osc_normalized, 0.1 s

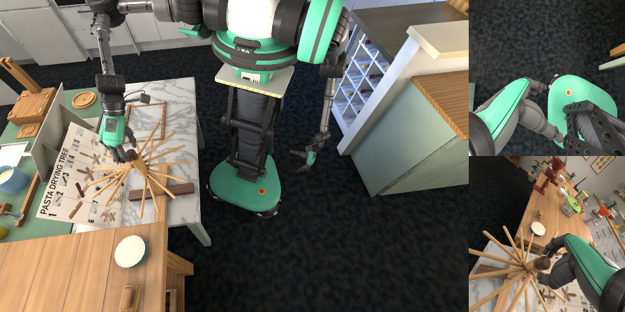R 474 -262 1121, 0 -1 -100, 97 24 -1, 40, tips 15 19 124, 23 74 125, 6 74 125, -10 41 66, -21 39 59. L -1 282 657, -5 -69 -72, -48 -62 62, 96, tips 15 12 123, 21 -106 124, 4 -106 125, -13 -107 122, -28 -104 102. Base. Camera 698 232 1718, -48 -23 -85, -39 92 -3

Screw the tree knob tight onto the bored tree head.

[-0.005, -0.005, -0.001, 0.004, 0.011, 0.234, 0.16, 0.000, 0.000, 0.000, 0.000, 0.000, 0.000, 0.000, 0.000, 0.000, 0.000, 0.000, 0.000, 0.000, 0.000, 0.000, 0.000, 0.000, 0.000, 0.000, 0.000, 0.000, -1.00, 0.000, 0.000, 0.000, 0.000, 0.000, 0.000, 0.000, 0.000, 0.000, 0.000, 0.000, 0.000, 0.000, 0.000, 0.000, 0.000, 0.000, 0.000]
